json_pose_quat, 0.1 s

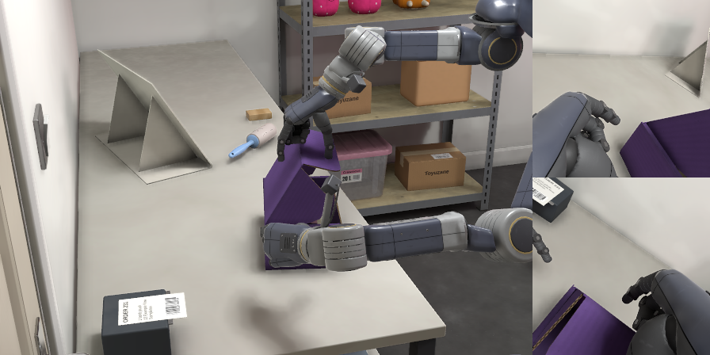R 576 37 226, 0 0 -100, 100 -6 0, 55, tips 15 -1 124, 15 94 125, 6 43 74, -10 40 66, -22 39 60. L 630 182 125, -26 -83 -49, -95 30 1, 58, tips 15 3 125, 15 -96 126, 6 -44 74, -10 -41 66, -21 -39 60. Base. Camera 818 1370 792, -11 -90 -41, -99 13 -3
{"right": {"position": [0.576, 0.037, 0.226], "rotation": [0.001, 0.727, 0.686, 0.000], "gripper": 0.055, "thumb": [0.015, -0.001, 0.124], "index": [0.015, 0.094, 0.125], "middle": [0.006, 0.043, 0.074], "ring": [-0.010, 0.040, 0.066], "little": [-0.022, 0.039, 0.060]}, "left": {"position": [0.630, 0.182, 0.125], "rotation": [0.407, 0.513, -0.696, 0.295], "gripper": 0.058, "thumb": [0.015, 0.003, 0.125], "index": [0.015, -0.096, 0.126], "middle": [0.006, -0.044, 0.074], "ring": [-0.010, -0.041, 0.066], "little": [-0.021, -0.039, 0.060]}, "base": [0.000, 0.000, 0.000]}

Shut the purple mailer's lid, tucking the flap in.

{"right": {"position": [0.573, 0.037, 0.221], "rotation": [0.001, 0.728, 0.686, 0.001], "gripper": 0.054, "thumb": [0.016, 0.000, 0.125], "index": [0.015, 0.095, 0.125], "middle": [0.006, 0.044, 0.073], "little": [-0.021, 0.039, 0.060]}, "left": {"position": [0.643, 0.163, 0.106], "rotation": [0.420, 0.487, -0.711, 0.284], "gripper": 0.059, "index": [0.015, -0.097, 0.126], "middle": [0.006, -0.044, 0.073]}}
